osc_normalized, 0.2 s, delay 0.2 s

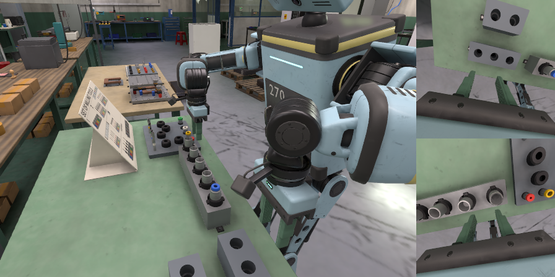R 371 -123 990, 0 1 -100, -1 -100 -1, 43. L 378 401 1058, 0 0 -100, -1 -100 0, 46. Base. Camera 592 655 1413, -28 -83 -48, -95 32 1

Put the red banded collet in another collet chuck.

[-0.029, -0.262, -0.095, 0.000, 0.000, 0.000, 0.22, 0.000, 0.000, 0.000, 0.000, 0.000, 0.000, 0.16, 0.000, 0.000, 0.000]
